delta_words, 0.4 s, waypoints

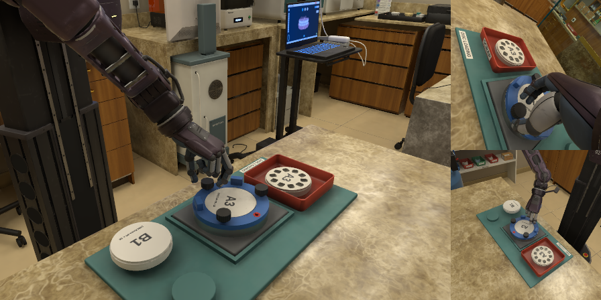R -34 355 584, -1 100 -1, 99 1 -14, 36, tips 13 15 105, 20 64 106, 5 63 106, -9 34 55, -18 32 49. Base. Camera 427, 0 45 89, 100 0 0

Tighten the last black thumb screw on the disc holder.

R right 17 up 26 near 52 cw 1 open 1t500499500i500500500m500500500r500500500l500501501 B500500500
